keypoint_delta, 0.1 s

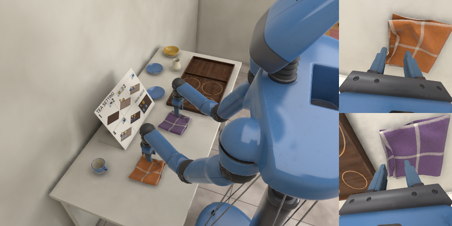R 36 1237 1227, 2 100 4, -46 4 -89, 42. L -122 1238 883, 2 100 4, -36 4 -93, 42. Base. Camera 1306, -1 72 70, 100 2 0

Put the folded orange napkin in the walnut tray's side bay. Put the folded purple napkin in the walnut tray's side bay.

R480493460503501504498501495 L484494458498499495502499504 B500500500
